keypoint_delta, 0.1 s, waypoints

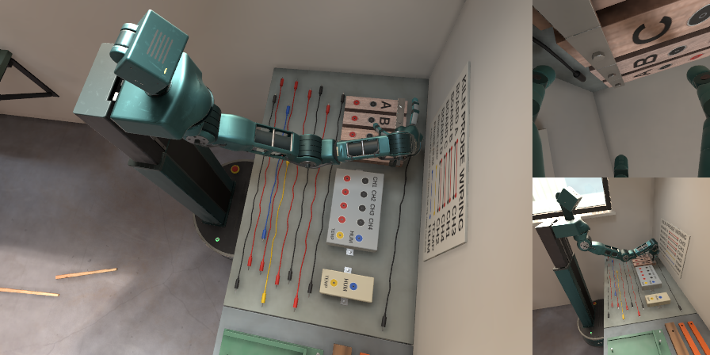R 301 1157 593, 8 56 82, -59 -64 49, 148, tips 0 -84 153, 73 42 153, -73 42 153. Base. Camera 1247, -13 93 34, 99 14 0

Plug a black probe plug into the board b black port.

R505510545499500499501499501t500500500i500500500
